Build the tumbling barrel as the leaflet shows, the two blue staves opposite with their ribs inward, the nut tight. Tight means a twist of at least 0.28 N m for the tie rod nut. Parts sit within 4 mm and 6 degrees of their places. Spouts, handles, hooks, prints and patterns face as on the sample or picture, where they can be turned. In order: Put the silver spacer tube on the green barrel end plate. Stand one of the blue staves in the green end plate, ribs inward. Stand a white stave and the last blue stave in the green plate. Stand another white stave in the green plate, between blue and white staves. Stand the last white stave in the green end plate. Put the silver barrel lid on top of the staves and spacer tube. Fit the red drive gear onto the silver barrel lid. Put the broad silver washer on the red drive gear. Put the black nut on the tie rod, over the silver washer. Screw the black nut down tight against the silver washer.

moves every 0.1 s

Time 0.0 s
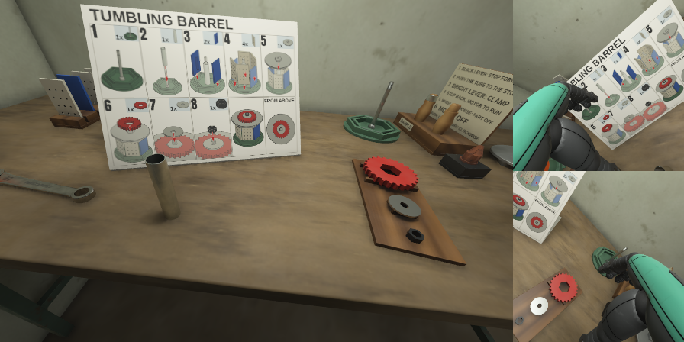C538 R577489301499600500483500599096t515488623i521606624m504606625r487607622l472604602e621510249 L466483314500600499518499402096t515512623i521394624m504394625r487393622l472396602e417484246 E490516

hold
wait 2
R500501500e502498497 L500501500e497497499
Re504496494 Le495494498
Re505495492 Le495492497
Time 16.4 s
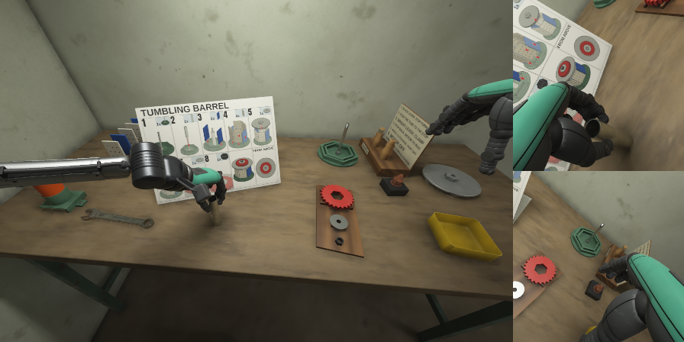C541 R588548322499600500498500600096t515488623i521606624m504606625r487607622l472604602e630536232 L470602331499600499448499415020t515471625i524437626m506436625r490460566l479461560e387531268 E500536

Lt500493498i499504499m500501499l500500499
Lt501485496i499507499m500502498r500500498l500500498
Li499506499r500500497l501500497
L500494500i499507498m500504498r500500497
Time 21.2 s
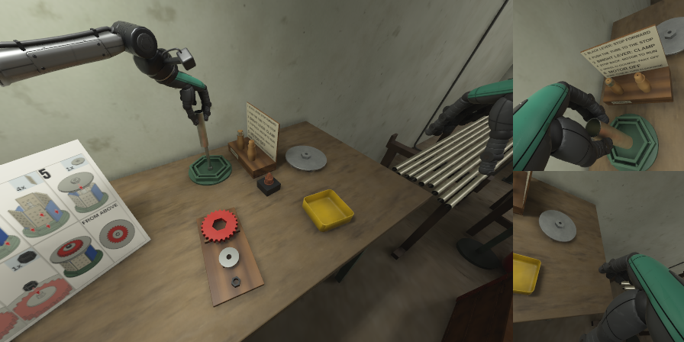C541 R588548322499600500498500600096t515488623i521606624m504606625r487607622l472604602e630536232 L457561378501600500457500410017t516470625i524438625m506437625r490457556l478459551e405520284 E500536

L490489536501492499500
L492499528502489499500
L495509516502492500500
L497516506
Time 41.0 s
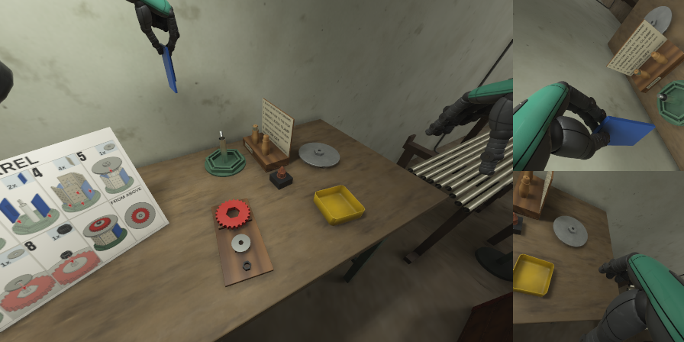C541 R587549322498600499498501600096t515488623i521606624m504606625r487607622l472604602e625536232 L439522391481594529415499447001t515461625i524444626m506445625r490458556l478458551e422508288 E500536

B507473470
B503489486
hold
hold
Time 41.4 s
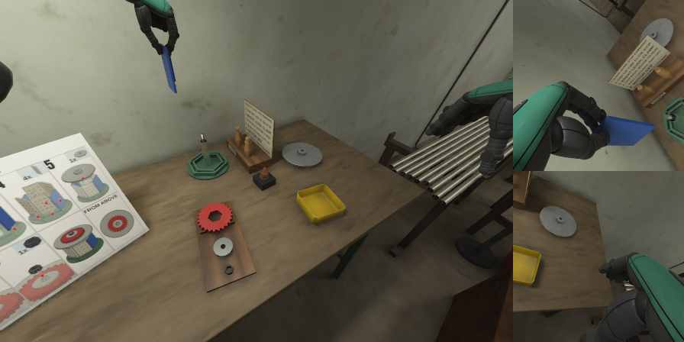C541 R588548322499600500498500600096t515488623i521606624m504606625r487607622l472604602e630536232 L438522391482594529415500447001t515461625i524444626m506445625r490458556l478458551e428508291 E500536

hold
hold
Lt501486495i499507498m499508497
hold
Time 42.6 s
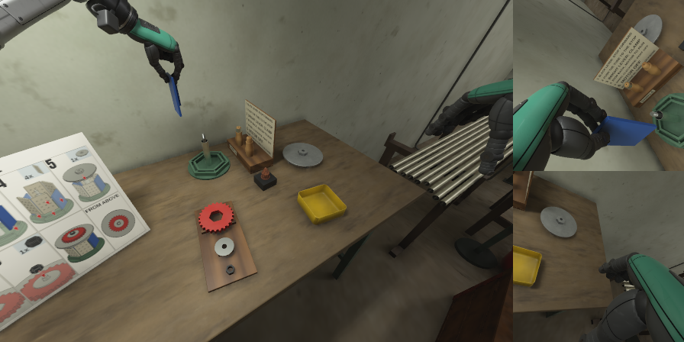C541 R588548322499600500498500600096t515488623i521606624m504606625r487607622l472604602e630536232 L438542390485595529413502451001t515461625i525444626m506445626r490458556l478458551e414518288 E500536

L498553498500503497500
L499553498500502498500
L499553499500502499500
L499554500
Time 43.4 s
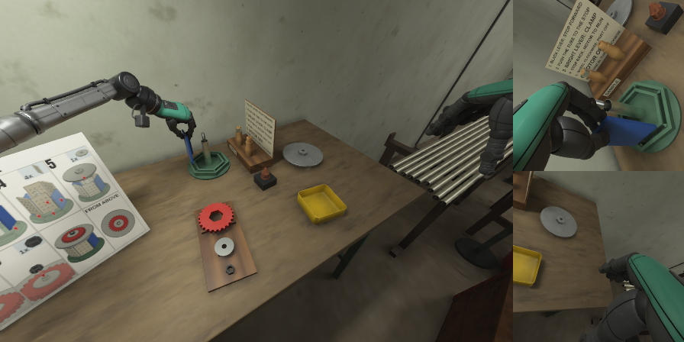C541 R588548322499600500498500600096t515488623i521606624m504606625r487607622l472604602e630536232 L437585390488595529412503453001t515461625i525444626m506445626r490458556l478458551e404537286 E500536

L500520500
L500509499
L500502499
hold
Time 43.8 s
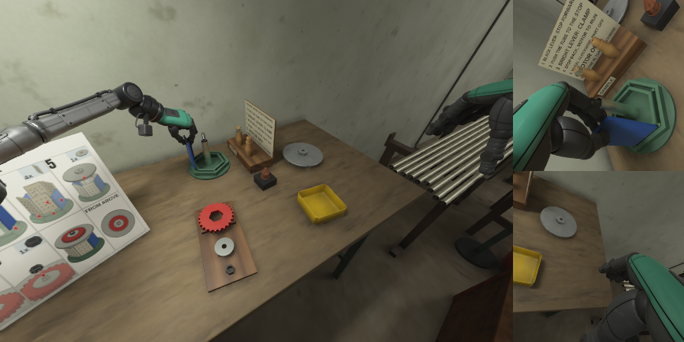C541 R588548322499600500498500600096t515488623i521606624m504606625r487607622l472604602e630536232 L437590390489595529412504454001t515461625i525444626m506445626r490458556l478458551e404540285 E500536

hold
hold
Li498507497m500509495
hold
L501499501
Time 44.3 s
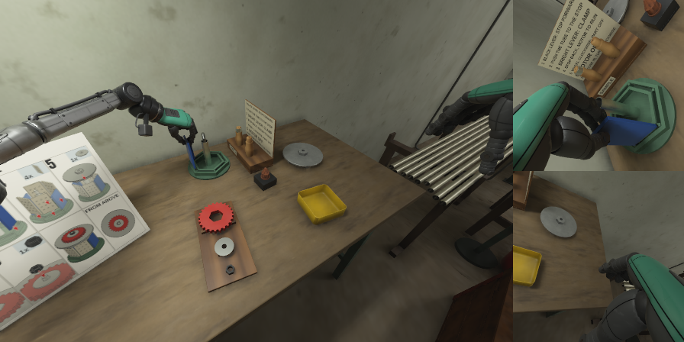C541 R588548322499600500498500600096t515488623i521606624m504606625r487607622l472604602e630536232 L437590390489595529412504453001t515461625i525444626m507445625r490458556l478458551e404540285 E500536

hold
hold
hold
L500501500
L501503500501499501500
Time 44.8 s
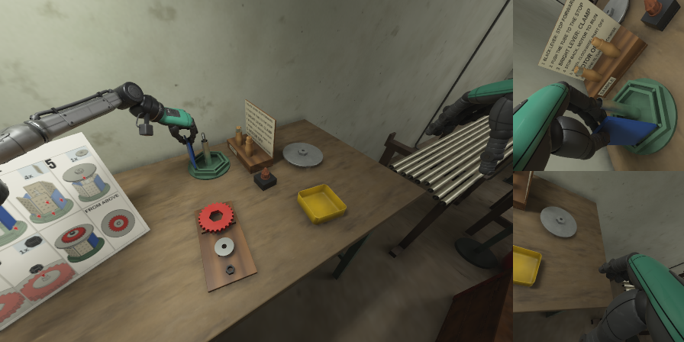C541 R588548322499600500498500600096t515488623i521606624m504606625r487607622l472604602e630536232 L437590390489595529412504453001t515461625i525444626m507445625r490458556l478458551e405540286 E500536

L501504501502499502500
L500505500
L500505500
L500505500
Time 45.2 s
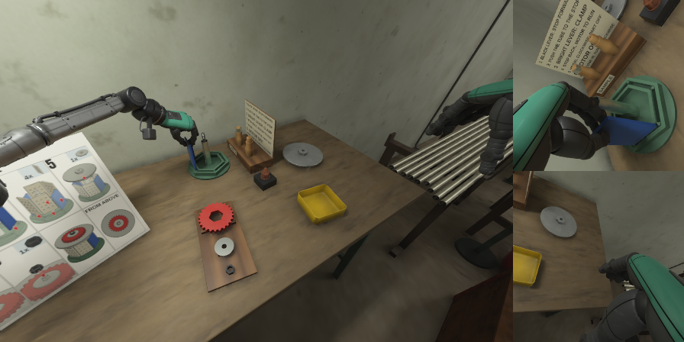C541 R588548322499600500498500600096t515488623i521606624m504606625r487607622l472604602e630536232 L437593390487594531412503453001t515461625i525444626m507445625r490458556l478458551e404541286 E500536

L501505500
L500505499
L500505499
L500505500
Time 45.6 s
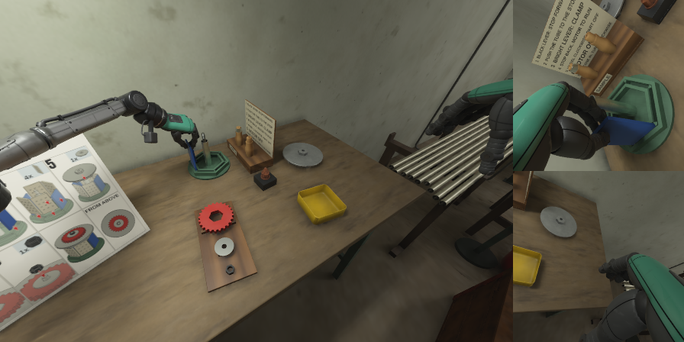C541 R588548322499600500498500600096t515488623i521606624m504606625r487607622l472604602e630536232 L437595390487594531412503453001t515461625i525444626m507445625r490458556l478458551e404542285 E500536

L500505500
L500505500
L500503500
L500501500
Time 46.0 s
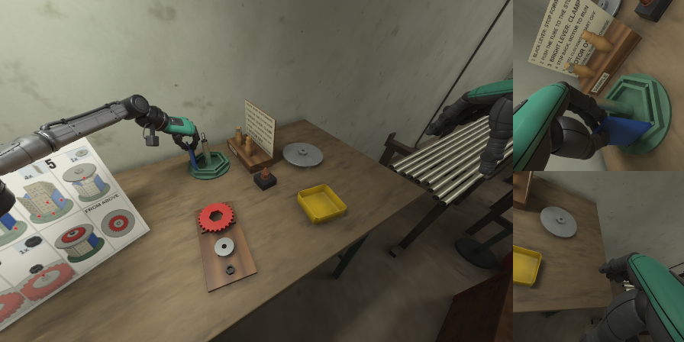C541 R588548322499600500498500600096t515488623i521606624m504606625r487607622l472604602e630536232 L438597390487594531412503453001t515461625i525444626m507445625r490458556l478458551e405543286 E500536

hold
hold
Lt501490496i498505498m499506496
Lt500496499i499502500m500502499
Lt500501500i500499500m500499500
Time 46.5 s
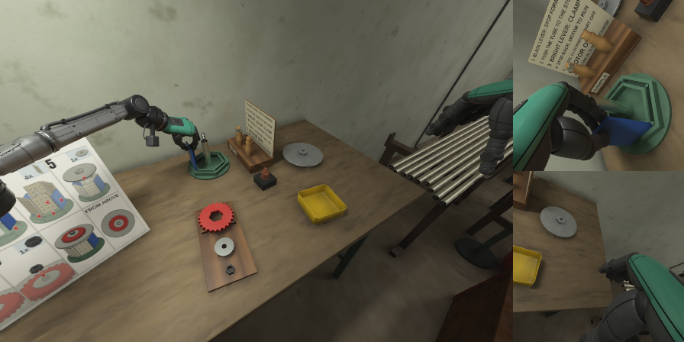C541 R588548322499600500498500600096t515488623i521606624m504606625r487607622l472604602e630536232 L437597390487594531412503453002t515462624i524444626m506445625r490458556l478458551e405543286 E500536

Lt500501500i500499500m500499500
Lt500501500i500498500m500498500
Lt500502500i500497500m500498500
Lt500506500i500495500m500495500r500501501l500501501
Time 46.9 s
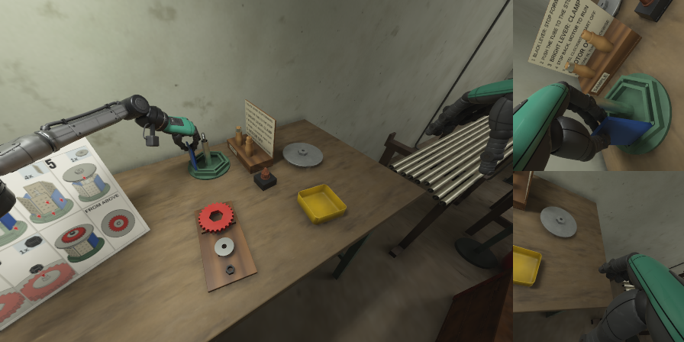C541 R588548322499600500498500600096t515488623i521606624m504606625r487607622l472604602e630536232 L437597390487594531412503453007t515464625i524442626m507443625r490458556l478458551e405543286 E500536

Li500495500m500494500r500503503
Lr500502506l501502505
Lm500498500l501501504
Lr500500503
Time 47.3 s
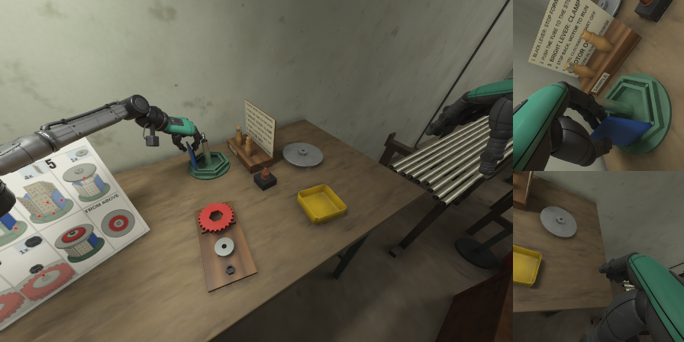C541 R588548322499600500498500600096t515488623i521606624m504606625r487607622l472604602e630536232 L437597390487594531412503453017t515469625i524437626m507437625r490460561l479461555e405543286 E500536

Lr500500502l500500502
L500497500r500500502
L500484499r500500502l500500502
L500469499r500500502l500500502e497484500
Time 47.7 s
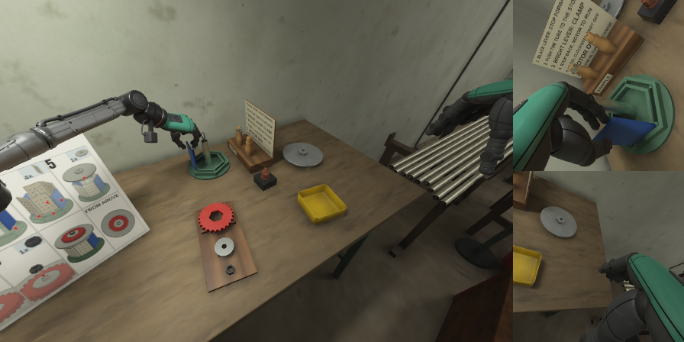C541 R588548322499600500498500600096t515488623i521606624m504606625r487607622l472604602e630536232 L437593390487594531412503453017t515469625i524437626m507437625r490460564l478461557e404542285 E500536

L500457499r500500502e498479500
L500449499l500500502e499478499
L500445500e503477502
L500446500l501500501e505477502
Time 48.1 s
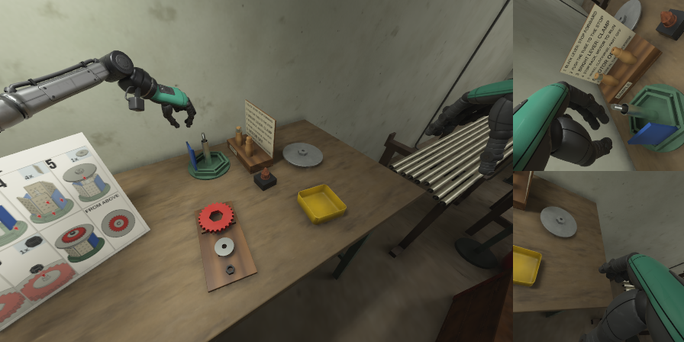C541 R588548322499600500498500600096t515488623i521606624m504606625r487607622l472604602e630536232 L437571390487594531412503453017t515469625i524437626m507437625r490460566l478461560e404533286 E500536

L500446500
L500449499
L500456499
L500466500
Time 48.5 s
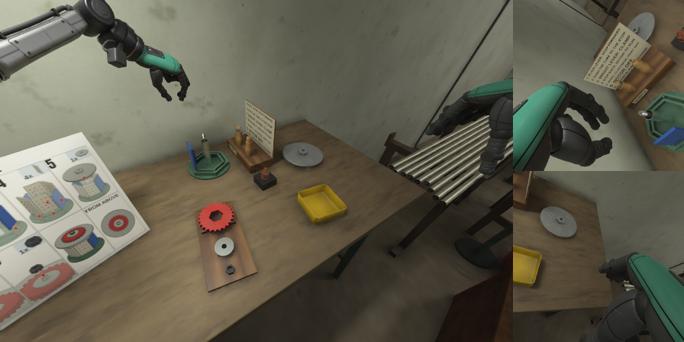C541 R588548322499600500498500600096t515488623i521606624m504606625r487607622l472604602e630536232 L437550390487594531412503453017t515469625i524437626m507437625r490460566l479461560e407524287 E500536

L500482500
L500494500
hold
hold
hold
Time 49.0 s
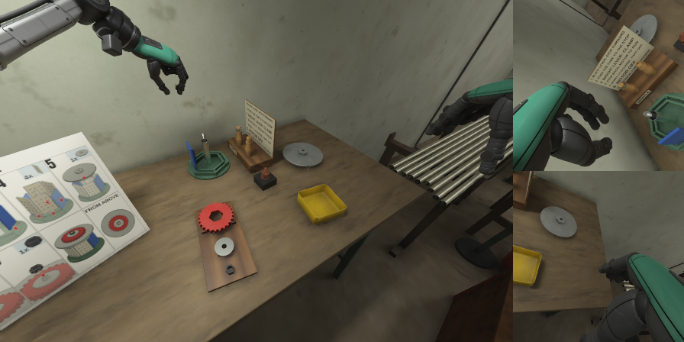C541 R588548322499600500498500600096t515488623i521606624m504606625r487607622l472604602e630536232 L437547390487594531412503453017t515469625i524437626m507437625r490460566l479461560e409522287 E500536

B500504506
B500513516
B500523527
B500532538
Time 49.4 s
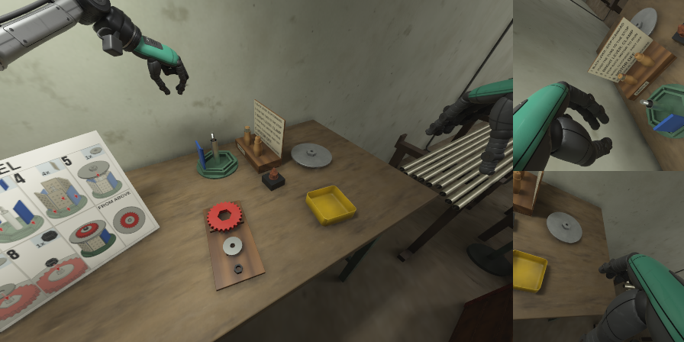C541 R587548322498600500498500600096t515488623i521606624m504606625r487607622l472604602e628536232 L437547390486594531412503453017t515469625i524437626m507437625r490460566l479461560e407522287 E500536

B500540548
B499547557
B498552564
B497556569
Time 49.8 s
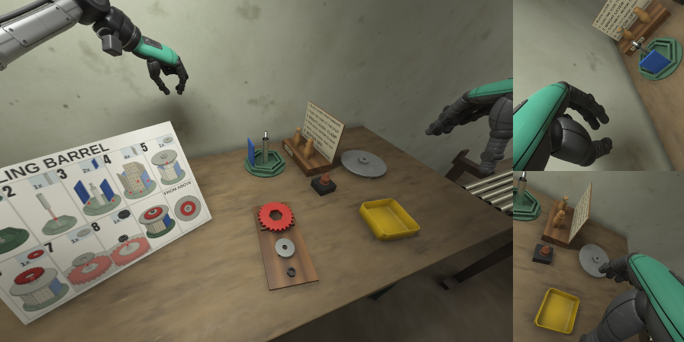C541 R588548322499600500498500600096t515488623i521606624m504606625r487607622l472604602e629536231 L437547390487594530412503453017t515469625i524437626m507437625r490460566l479461560e409522287 E500536

B497559572
B497561575
B497561575
B498560574
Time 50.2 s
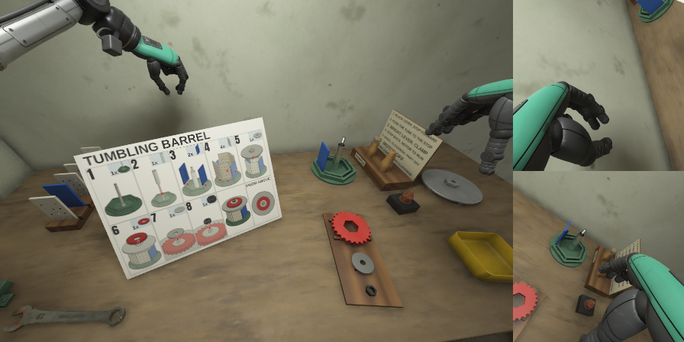C541 R588548322499600500498500600096t515488623i521606624m504606625r487607622l472604602e630536231 L437547390487594530412503453017t515469625i524437626m507437625r490460566l479461560e409522287 E500536

B498557570
B498553565
B498547558
B499540550
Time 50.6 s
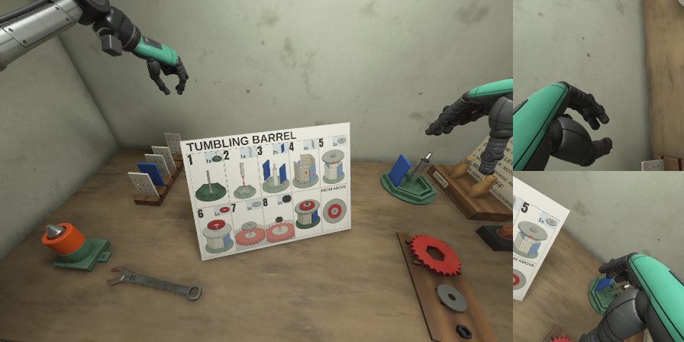C541 R588548322499600500498500600096t515488623i521606624m504606625r487607622l472604602e630536232 L437547390488594531412504453017t515469625i524437626m507437625r490460566l479461560e410522287 E500536

B500533540
B500525530
B500515519
hold
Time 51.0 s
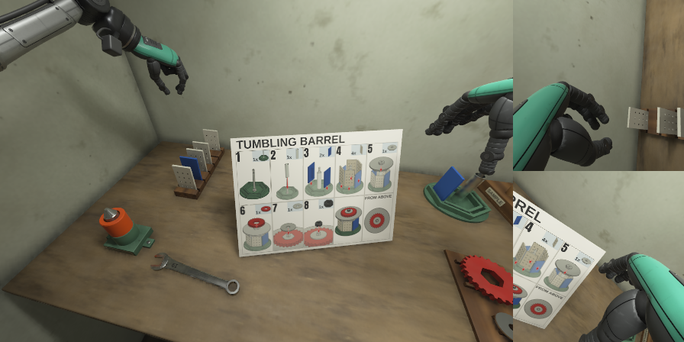C541 R588548322500600500498500600096t515488623i521606624m504606625r487607622l472604602e630536232 L438547390488594531412504453017t515469625i524437626m507437625r490460566l479461560e409522287 E500536

hold
hold
hold
hold
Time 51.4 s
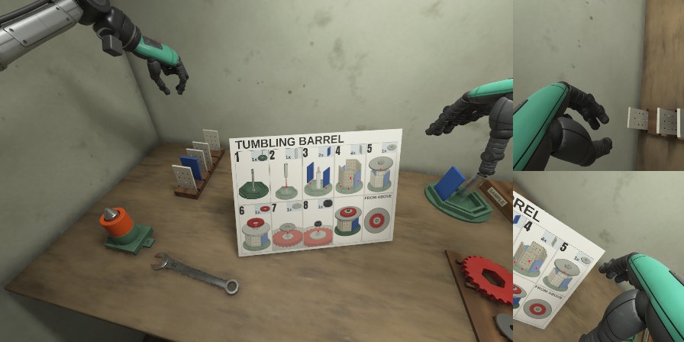C541 R588548322499600500498500600096t515488623i521606624m504606625r487607622l472604602e629536232 L437547390487594531412503453017t515469625i524437626m507437625r490460566l479461560e408522287 E500536

hold
hold
hold
hold
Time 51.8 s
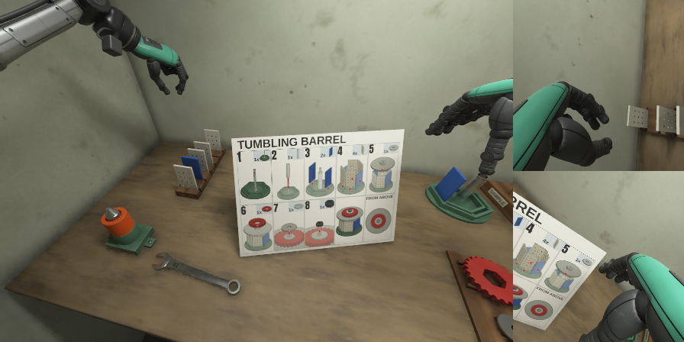C541 R588548322499600500498500600096t515488623i521606624m504606625r487607622l472604602e630536232 L437547390487594531412503453017t515469625i524437626m507437625r490460566l479461560e410522287 E500536

L502504499499496499500t500502500i499498500m500498500
L502510498497491497500
L503515496496487496500
L505517496496484495500
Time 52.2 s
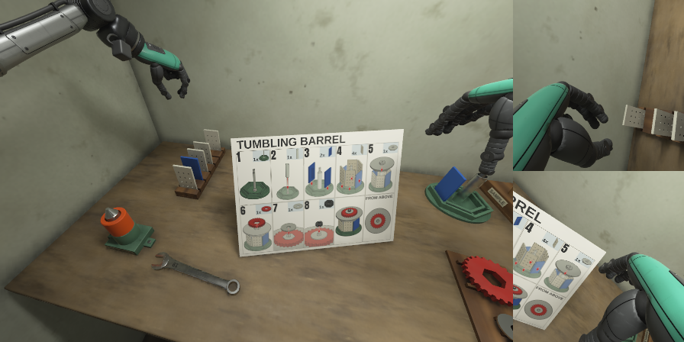C541 R588548322499600500498500600096t515488623i521606624m504606625r487607622l472604602e630536232 L438551389487596526418504442021t515471625i523435626m507435625r490460566l479461560e407523286 E500536

L506518496496483495500
L506518496495483495500
L505518496495483495500
L505519496495482495500
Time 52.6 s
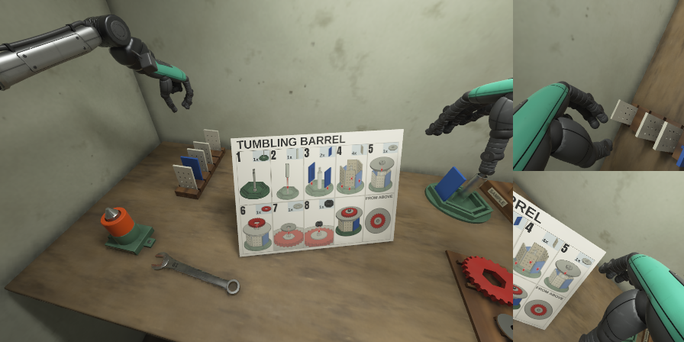C541 R588548322499600500498500600096t515488623i521606624m504606625r487607622l472604602e630536232 L441559387489598516436505423021t515471625i523435626m507435625r490460566l479461560e403525284 E500536

L505518496496482495500e496499497
L505518496496483495500e498499499
L504517496495483494500e499499499
L504518497495482494500
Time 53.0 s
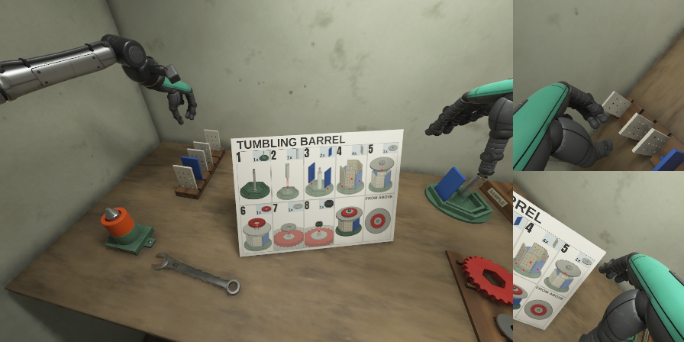C541 R588548322499600500498500600096t515488623i521606624m504606625r487607622l472604602e630536232 L443567385494600507459504409021t515471625i523435626m507435625r490460566l479461560e402525283 E500536

L503515498495482495500
L503516498495484496500
L503526497497490497500
L503537497
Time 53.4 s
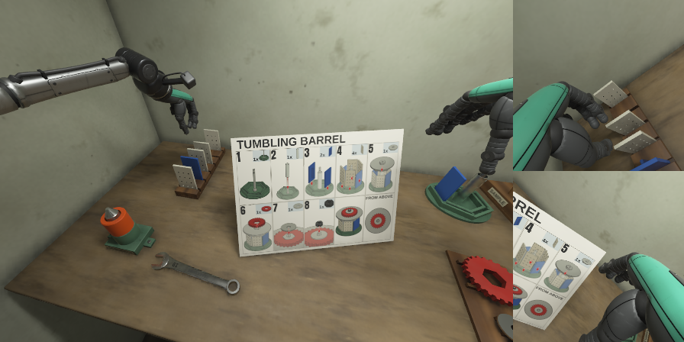C541 R588548322499600500498500600096t515488623i521606624m504606625r487607622l472604602e629536232 L445576384500600500481500402021t515471625i523435626m507435625r490460566l479461560e403526284 E500536

L502535498
L501525499e499506499
L500512499
L500503499
